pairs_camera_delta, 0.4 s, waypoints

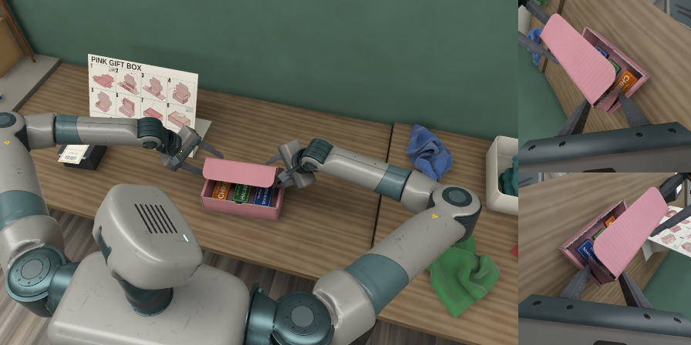R 52 2 1331, -38 17 91, -42 -91 0, 67. L -150 -26 1362, 56 31 77, -63 76 16, 67. Base. Camera 1972, -3 -62 -79

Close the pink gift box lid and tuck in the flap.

R: position x=+27 y=+16 z=-2 rotation rx=+2.4 ry=+1.4 rz=+0.6 grip=-1 | L: position x=-9 y=+15 z=+7 rotation rx=+4.6 ry=+1.5 rz=-0.7 grip=-1 | base forward=+0 left=+0 turn_left=+0.0
